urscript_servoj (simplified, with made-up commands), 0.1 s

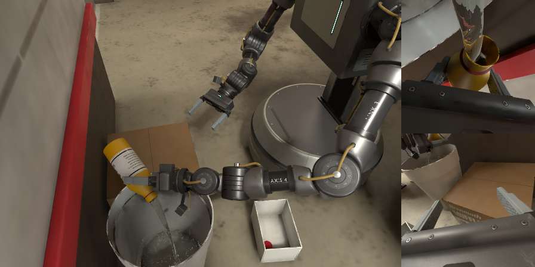R joints 17 20 -65 104 21 -31 -158, 515 7 357, 79 53 -31, 56 -83 0, 110. L joints 43 36 -60 69 8 -2 7, 771 280 430, 92 -36 -15, 34 56 76, 70. Torso joints 284. Camera 675 772 1093, -13 -68 -72, -98 21 -2
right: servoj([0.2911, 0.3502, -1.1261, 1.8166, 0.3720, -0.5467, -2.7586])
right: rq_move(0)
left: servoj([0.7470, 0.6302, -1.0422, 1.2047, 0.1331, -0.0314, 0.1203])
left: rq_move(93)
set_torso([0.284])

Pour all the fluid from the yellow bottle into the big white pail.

left: servoj([0.7270, 0.6236, -1.0143, 1.1948, 0.1544, 0.0025, 0.1571])
left: rq_move(115)
